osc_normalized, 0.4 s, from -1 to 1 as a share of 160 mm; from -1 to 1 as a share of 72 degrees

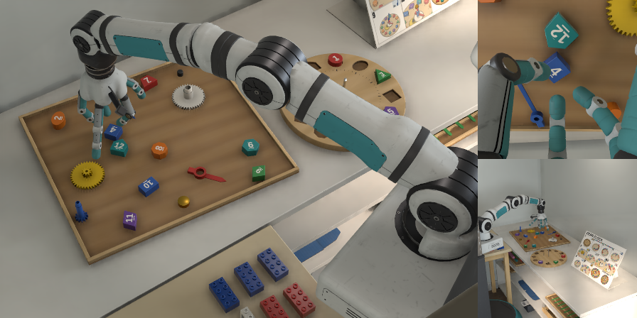R 790 113 76, 0 0 -100, 97 25 0, 28, tips 0 -25 146, 113 -36 130, 15 21 147, -9 12 142, -89 -30 145. Base. Camera -101 772 1316, 38 -48 -79, -77 -64 2

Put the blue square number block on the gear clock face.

[-0.001, 0.003, -0.030, -0.002, 0.002, 0.297, 0.46, 0.000, -0.005, 0.006, 0.000, 0.000, 0.000, 0.000, 0.000, 0.000, -0.024, 0.038, 0.014, -0.011, 0.001, -0.002, 0.000, 0.000, 0.000]
